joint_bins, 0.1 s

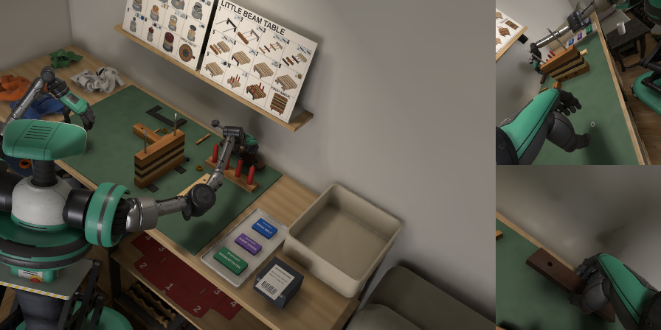R joints 87 54 -49 57 51 -65 24, 710 -531 854, 6 -2 -100, 89 -45 7, 32, tips 16 25 124, 21 72 125, 4 72 125, -12 71 121, -28 72 109. L joints 83 25 -30 92 91 -109 -37, 523 90 969, 0 0 -100, 9 100 0, 52, tips 15 -13 124, 21 -80 126, 4 -80 125, -12 -81 122, -28 -83 110. Torso joints 126. Base. Camera -882 -639 2232, 74 3 -67, 17 -98 14

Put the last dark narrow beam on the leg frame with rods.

131 129 129 130 128 123 128 46 127 127 129 128 129 128 128 128 128 128 128 128 128 128 128 128 128 128 128 128 128 128 138 128 128 128 128 128 128 128 128 128 128 128 128 128 128 128 128 128 128 128
